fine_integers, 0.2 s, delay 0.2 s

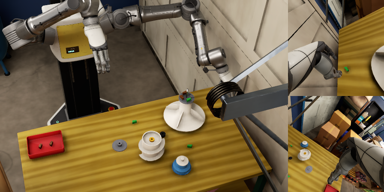R 614 12 527, 0 0 -100, 100 0 0, 104, tips 9 -10 133, 25 112 135, 7 113 135, -11 113 131. L 606 646 105, 0 -1 -100, -92 -39 1, 29, tips 13 -20 134, 16 -82 136, 7 -47 80, -11 -44 71. Base. Camera 1824 -237 1544, -67 24 -70, 33 95 1
61436,1202,52749,22209,22220,-40,10370,876,-997,13307,2489,11224,13492,653,11267,13535,-1138,11307,13135,60604,64577,10488,26127,-17312,-5,2866,1347,-1953,13413,1633,-8198,13596,673,-4681,8009,-1067,-4350,7102,0,0,0

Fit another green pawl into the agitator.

61421,1161,52756,22220,22229,-25,10370,877,-993,13308,2491,11222,13493,654,11266,13535,-1140,11305,13136,60696,64664,4984,26295,-17147,-83,2911,1396,-1953,13419,1617,-8166,13594,661,-4692,7964,-1071,-4406,7103,6,8,4
